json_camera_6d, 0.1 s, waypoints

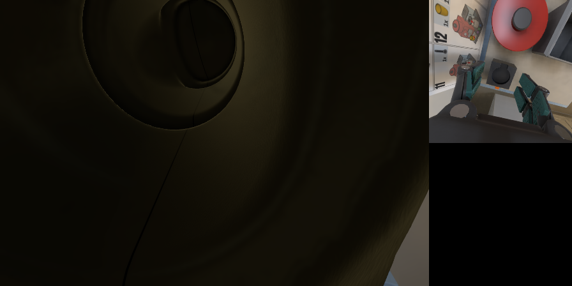R -348 -35 716, -7 92 38, -26 35 -90, 72. Camera 341, 7 -92 -38
{"arm": {"position": [-0.348, -0.035, 0.716], "rotation": [0.964, 0.158, -0.215, -0.259, 0.353, -0.899], "gripper": 0.072}}

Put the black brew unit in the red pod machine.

{"arm": {"position": [-0.353, -0.016, 0.724], "rotation": [0.964, 0.158, -0.216, -0.259, 0.353, -0.899], "gripper": 0.072}}
